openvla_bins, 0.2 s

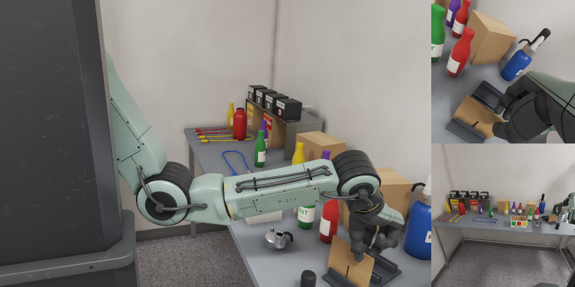R 336 244 715, -1 94 34, 84 -18 51, 13, tips 20 39 149, 31 71 150, 8 72 150, -14 48 79. Base. Camera 590, 0 -94 -33

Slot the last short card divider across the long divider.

128 140 132 128 128 128 11 128 131 128 128 125 128 128 125 128 128 128 128 128 128 128
